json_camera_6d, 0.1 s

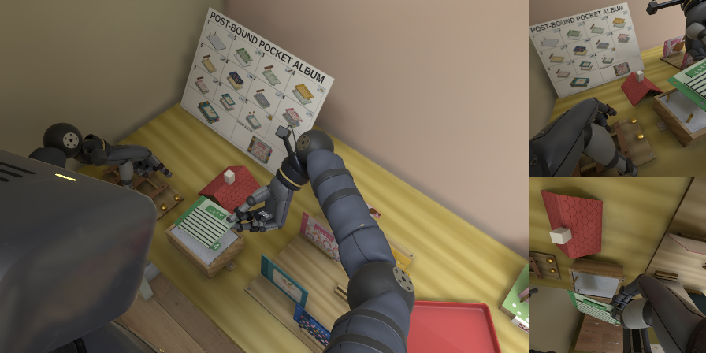R -63 88 892, -90 41 -12, 22 67 71, 0, tips 15 42 124, 23 54 126, 6 54 125, -10 42 56, -22 42 51. L -268 21 1020, 29 77 57, -67 58 -45, 66, tips 15 9 124, 15 -99 126, 6 -44 74, -10 -40 66, -21 -39 59. Base. Camera 896, 2 -60 -80
{"right": {"position": [-0.063, 0.088, 0.892], "rotation": [-0.370, -0.615, 0.697, 0.217, 0.672, 0.708], "gripper": 0.000, "thumb": [0.015, 0.042, 0.124], "index": [0.023, 0.054, 0.126], "middle": [0.006, 0.054, 0.125], "ring": [-0.010, 0.042, 0.056], "little": [-0.022, 0.042, 0.051]}, "left": {"position": [-0.268, 0.021, 1.020], "rotation": [0.682, 0.256, -0.685, -0.674, 0.585, -0.452], "gripper": 0.066, "thumb": [0.015, 0.009, 0.124], "index": [0.015, -0.099, 0.126], "middle": [0.006, -0.044, 0.074], "ring": [-0.010, -0.040, 0.066], "little": [-0.021, -0.039, 0.059]}, "base": [0.000, 0.000, 0.000]}

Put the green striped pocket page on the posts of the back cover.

{"right": {"position": [-0.073, 0.089, 0.900], "rotation": [-0.372, -0.590, 0.716, 0.178, 0.712, 0.679], "gripper": 0.000, "thumb": [0.016, 0.056, 0.119], "index": [0.022, 0.048, 0.123], "middle": [0.005, 0.047, 0.122], "ring": [-0.010, 0.042, 0.056], "little": [-0.021, 0.042, 0.051]}, "left": {"position": [-0.268, 0.021, 1.020], "rotation": [0.682, 0.256, -0.686, -0.674, 0.585, -0.452], "gripper": 0.066, "thumb": [0.015, 0.010, 0.124], "index": [0.015, -0.102, 0.125], "middle": [0.006, -0.044, 0.074], "ring": [-0.010, -0.041, 0.066], "little": [-0.021, -0.039, 0.060]}, "base": [0.000, 0.000, 0.000]}
